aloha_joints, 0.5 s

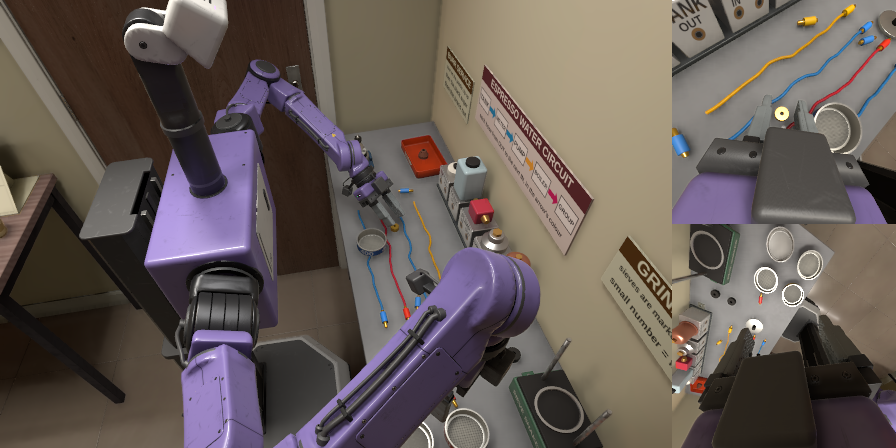R joints 159 75 49 109 -10 -143 138, 399 -381 322, 0 0 -100, -77 -64 0, 94. L joints 97 85 55 135 -113 -26 18, 432 184 46, 49 -56 -67, -75 -66 0, 34. Torso joints 725. Base. Camera 259 -596 888, 1 68 -73, 99 -11 -9
[1.686, 1.481, 0.962, 2.351, -1.977, -0.446, 0.318, 0.36, 2.776, 1.316, 0.859, 1.901, -0.180, -2.502, 2.414, 1.00, 0.725, 0.000, 0.000, 0.000]

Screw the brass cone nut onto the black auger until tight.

[1.707, 1.415, 1.000, 2.386, -2.032, -0.683, 0.660, 0.40, 2.775, 1.316, 0.859, 1.900, -0.180, -2.501, 2.413, 1.00, 0.725, 0.000, 0.000, 0.000]
